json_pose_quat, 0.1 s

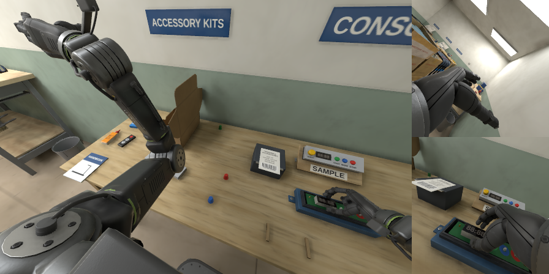R 467 -256 856, 15 43 -89, 98 4 18, 31, tips 12 18 104, 20 61 105, 5 62 105, -9 34 52, -18 33 47. L 363 504 1298, 70 70 14, 72 -68 -17, 81, tips 13 10 103, 18 -89 104, 3 -89 105, -11 -90 102, -24 -88 86. Base. Head 24 42. Camera 129 33 1313, 68 30 -67, 41 -91 0
{"right": {"position": [0.467, -0.256, 0.856], "rotation": [0.093, -0.660, -0.714, -0.213], "gripper": 0.031, "thumb": [0.012, 0.018, 0.104], "index": [0.020, 0.061, 0.105], "middle": [0.005, 0.062, 0.105], "ring": [-0.009, 0.034, 0.052], "little": [-0.018, 0.033, 0.047]}, "left": {"position": [0.363, 0.504, 1.298], "rotation": [0.350, -0.623, -0.199, -0.670], "gripper": 0.081, "thumb": [0.013, 0.010, 0.103], "index": [0.018, -0.089, 0.104], "middle": [0.003, -0.089, 0.105], "ring": [-0.011, -0.090, 0.102], "little": [-0.024, -0.088, 0.086]}, "base": [0.000, 0.000, 0.000], "head": [0.417, 0.728]}

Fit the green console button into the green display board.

{"right": {"thumb": [0.013, 0.018, 0.104], "ring": [-0.009, 0.034, 0.054], "little": [-0.018, 0.033, 0.048]}}
